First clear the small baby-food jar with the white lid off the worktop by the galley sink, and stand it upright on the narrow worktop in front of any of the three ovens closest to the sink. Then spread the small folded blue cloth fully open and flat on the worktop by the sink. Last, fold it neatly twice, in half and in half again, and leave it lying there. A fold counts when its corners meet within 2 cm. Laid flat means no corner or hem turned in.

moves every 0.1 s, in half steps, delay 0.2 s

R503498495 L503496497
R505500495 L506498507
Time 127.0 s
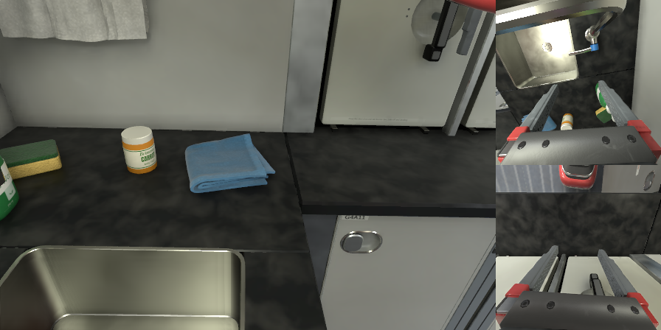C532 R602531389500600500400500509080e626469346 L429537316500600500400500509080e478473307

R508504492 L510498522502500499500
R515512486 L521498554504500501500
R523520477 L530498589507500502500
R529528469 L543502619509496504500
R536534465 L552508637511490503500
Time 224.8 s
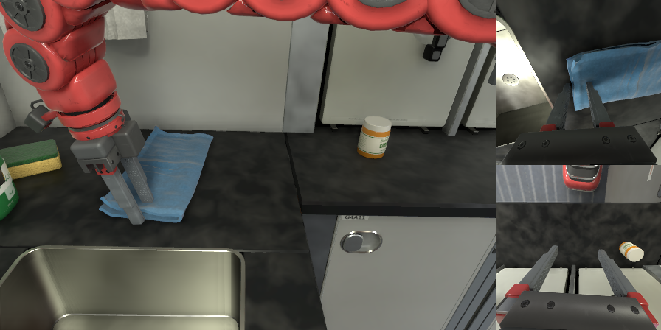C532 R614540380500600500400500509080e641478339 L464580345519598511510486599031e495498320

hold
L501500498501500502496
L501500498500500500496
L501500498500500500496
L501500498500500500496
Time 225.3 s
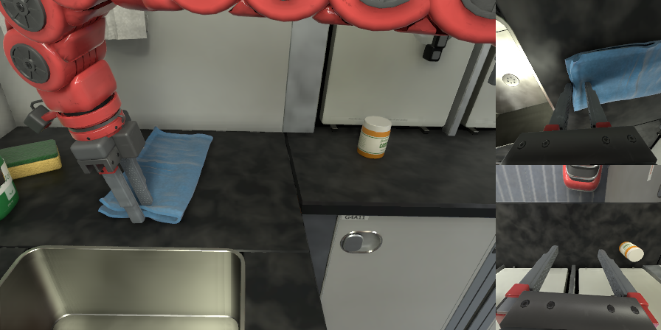C532 R613540380500600500400500509080e641478339 L464580345518598512510486599023e496498320

L501500498500500500496
L501500498500500500496
L501500498500500500496
L501500498500500500496
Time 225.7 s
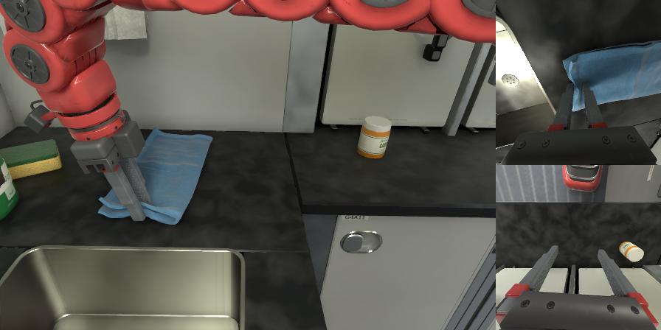C532 R614540380500600500400500509080e641478339 L464580345518598512510486598016e495498320

L501500496498500501496
L501500496498500501496
hold
L501500498500500500497
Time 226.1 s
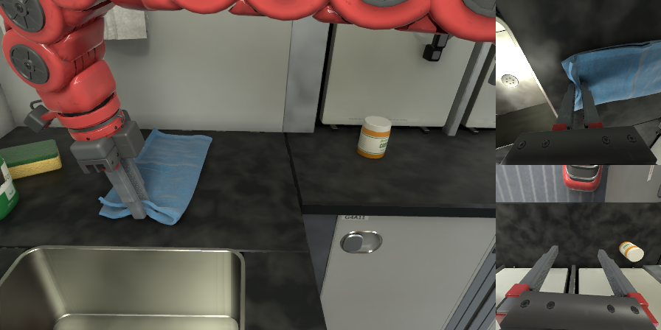C532 R614540380500600500400500509080e641478339 L464580345518597512510485598010e495498320

hold
hold
hold
L501502498498500501497
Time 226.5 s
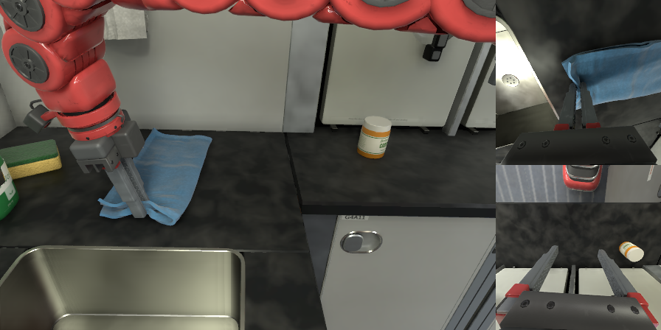C532 R614540380500600500400500509080e641478339 L464580345518597513510485598008e495498320

L501502498498500501505
L501502498498500501505
L501502498500500500505
hold
